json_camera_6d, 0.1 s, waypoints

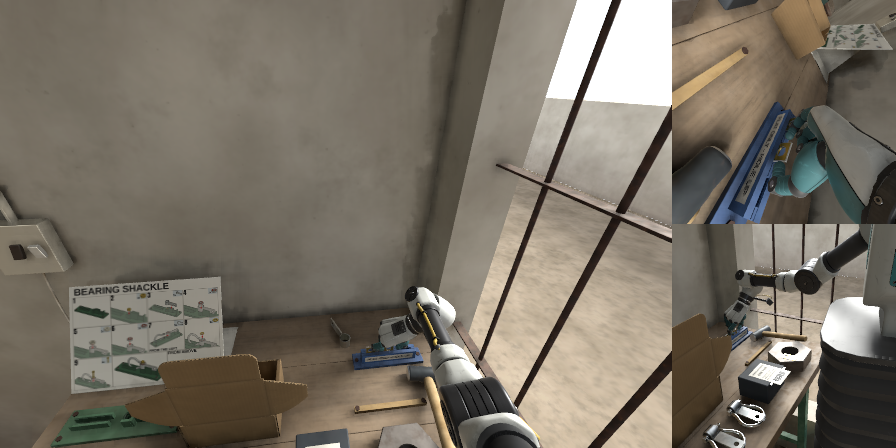R 163 386 839, -1 69 73, -99 8 -10, 23, tips 17 20 107, 17 71 108, 6 45 62, -10 43 56, -22 41 51. Base. Camera 789, 0 -88 -47
{"arm": {"position": [0.163, 0.386, 0.839], "rotation": [0.126, 0.722, -0.681, -0.992, 0.082, -0.098], "gripper": 0.023, "thumb": [0.017, 0.020, 0.107], "index": [0.017, 0.071, 0.108], "middle": [0.006, 0.045, 0.062], "ring": [-0.010, 0.043, 0.056], "little": [-0.022, 0.041, 0.051]}, "base": [0.000, 0.000, 0.000]}

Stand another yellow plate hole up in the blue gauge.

{"arm": {"position": [0.164, 0.365, 0.822], "rotation": [0.125, 0.725, -0.678, -0.992, 0.084, -0.094], "gripper": 0.023, "thumb": [0.017, 0.021, 0.107], "index": [0.016, 0.073, 0.108], "middle": [0.006, 0.045, 0.062], "ring": [-0.011, 0.043, 0.057], "little": [-0.022, 0.041, 0.051]}, "base": [0.001, 0.000, -0.001]}
